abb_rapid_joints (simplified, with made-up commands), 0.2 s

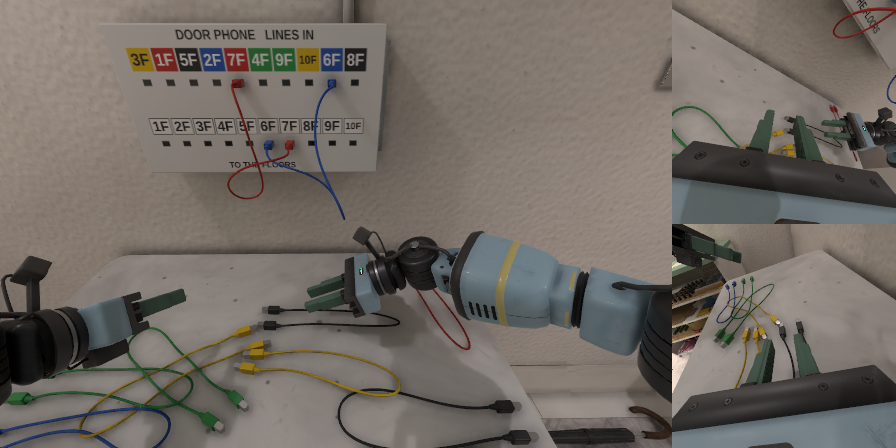R joints 120 19 -103 67 -18 41 -83, 621 59 813, -2 91 -41, 100 0 -5, 28. L joints 147 78 -124 136 22 -38 -76, 542 274 882, 85 -30 -43, -10 -90 43, 28. Torso joints 281. Base. Head 2 31. Camera 242 4 1205, 86 3 -51, 3 -100 0
T_ROB_R: MoveAbsJ [119.9,19.0,-103.4,67.1,-18.0,41.1,-82.9], v10, fine, tool0;
T_ROB_R: g_MoveTo 28.0;
T_ROB_L: MoveAbsJ [147.1,78.0,-123.6,135.9,21.7,-38.0,-76.3], v10, fine, tool0;
T_ROB_L: g_MoveTo 28.0;
Set_torso [281.0];
Set_base [0.0,0.0,0.0];
Set_head [2.0,30.9];

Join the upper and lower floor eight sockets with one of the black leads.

T_ROB_R: MoveAbsJ [119.1,15.6,-104.0,63.9,-19.1,41.2,-83.6], v150, fine, tool0;
T_ROB_L: MoveAbsJ [146.6,78.4,-122.1,135.8,25.7,-38.5,-82.0], v30, fine, tool0;
Set_torso [280.2];
Set_base [-0.1,0.0,0.0];
